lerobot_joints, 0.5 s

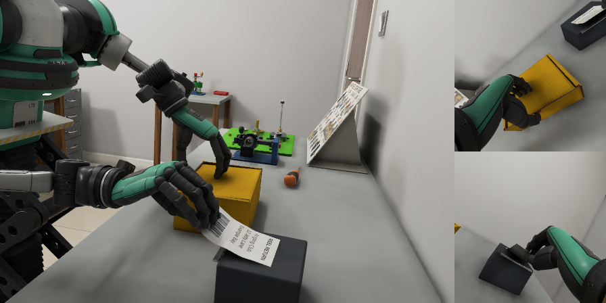R joints 11 55 -29 113 -57 -40 104, 584 -273 111, 84 -4 -55, 55 -2 84, 0, tips 16 42 123, 21 54 124, 4 54 125, -12 50 121, -28 52 110. L joints 67 23 -74 112 23 -96 78, 487 -13 91, 5 0 -100, -100 -6 -5, 57, tips 16 -15 125, 21 -86 125, 4 -87 124, -13 -88 122, -27 -88 109. Torso joints 211. Base. Camera 714 -755 344, -22 94 -26, 97 24 8
{"right_j1.pos": 11.4, "right_j2.pos": 54.6, "right_j3.pos": -29.5, "right_j4.pos": 113.4, "right_j5.pos": -56.8, "right_j6.pos": -39.9, "right_j7.pos": 104.4, "right_grip.pos": 0, "right_thumb_x.pos": 15.5, "right_thumb_y.pos": 42.5, "right_thumb_z.pos": 123.3, "right_index_x.pos": 21.1, "right_index_y.pos": 54.2, "right_index_z.pos": 124.3, "right_middle_x.pos": 4.2, "right_middle_y.pos": 53.5, "right_middle_z.pos": 125.0, "right_ring_x.pos": -11.6, "right_ring_y.pos": 50.2, "right_ring_z.pos": 120.6, "right_little_x.pos": -27.5, "right_little_y.pos": 51.9, "right_little_z.pos": 109.5, "left_j1.pos": 66.8, "left_j2.pos": 23.5, "left_j3.pos": -73.5, "left_j4.pos": 111.8, "left_j5.pos": 23.1, "left_j6.pos": -95.7, "left_j7.pos": 78.0, "left_grip.pos": 59, "left_thumb_x.pos": 15.6, "left_thumb_y.pos": -14.9, "left_thumb_z.pos": 124.7, "left_index_x.pos": 20.9, "left_index_y.pos": -85.8, "left_index_z.pos": 125.5, "left_middle_x.pos": 3.6, "left_middle_y.pos": -87.1, "left_middle_z.pos": 124.4, "left_ring_x.pos": -12.5, "left_ring_y.pos": -87.6, "left_ring_z.pos": 121.7, "left_little_x.pos": -27.4, "left_little_y.pos": -88.4, "left_little_z.pos": 109.5, "t1.pos": 211.4, "forward.pos": 0.0, "left.pos": 0.0, "turn_left.pos": 0.0}

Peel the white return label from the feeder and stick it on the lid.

{"right_j1.pos": 11.5, "right_j2.pos": 54.5, "right_j3.pos": -29.5, "right_j4.pos": 113.2, "right_j5.pos": -56.9, "right_j6.pos": -39.8, "right_j7.pos": 104.5, "right_grip.pos": 0, "right_thumb_x.pos": 16.1, "right_thumb_y.pos": 50.1, "right_thumb_z.pos": 120.4, "right_index_x.pos": 20.3, "right_index_y.pos": 50.7, "right_index_z.pos": 123.1, "right_middle_x.pos": 4.1, "right_middle_y.pos": 50.6, "right_middle_z.pos": 123.3, "right_ring_x.pos": -11.6, "right_ring_y.pos": 50.4, "right_ring_z.pos": 120.7, "right_little_x.pos": -27.6, "right_little_y.pos": 52.2, "right_little_z.pos": 109.5, "left_j1.pos": 66.8, "left_j2.pos": 23.4, "left_j3.pos": -73.6, "left_j4.pos": 111.4, "left_j5.pos": 23.3, "left_j6.pos": -95.5, "left_j7.pos": 77.8, "left_grip.pos": 60, "left_thumb_x.pos": 15.7, "left_thumb_y.pos": -15.1, "left_thumb_z.pos": 124.8, "left_index_x.pos": 21.4, "left_index_y.pos": -87.3, "left_index_z.pos": 125.8, "left_middle_x.pos": 3.6, "left_middle_y.pos": -86.7, "left_middle_z.pos": 124.4, "left_ring_x.pos": -12.5, "left_ring_y.pos": -87.1, "left_ring_z.pos": 121.7, "left_little_x.pos": -27.6, "left_little_y.pos": -87.8, "left_little_z.pos": 110.1, "t1.pos": 211.2, "forward.pos": 0.0, "left.pos": -0.1, "turn_left.pos": 0.0}
